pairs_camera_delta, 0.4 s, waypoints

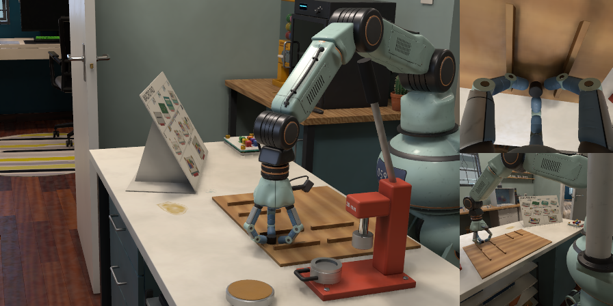R 92 194 1497, -2 96 27, 0 27 -96, 29, tips 0 -22 133, 19 11 133, -19 11 132. Base. Camera 590, 2 -96 -26

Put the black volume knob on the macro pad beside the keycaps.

position x=+0 y=+1 z=+0 rotation rx=-0.1 ry=+0.0 rz=+0.0 grip=-12 thumb thumb_x=+0 thumb_y=+5 thumb_z=-1 index index_x=-7 index_y=-4 index_z=-2 middle middle_x=+6 middle_y=-3 middle_z=-1
